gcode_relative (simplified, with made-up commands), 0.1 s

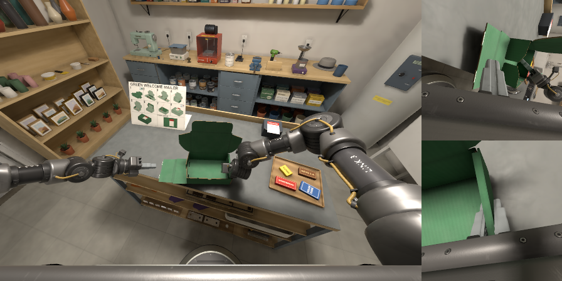R 548 -98 32, 54 10 -83, 3 -99 -10, 9. L 522 292 91, 39 -72 -58, 2 -62 78, 0. Base. Head 0 47. Camera 129 1 703, 68 0 -73, 0 -100 0

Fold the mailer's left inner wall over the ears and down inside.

T1 G91 G1 X-0.3 Y-1.1 Z0.2 A0.6 B-0.1 C0.0 S0.0
T2 G91 G1 X0.6 Y1.1 Z-17.3
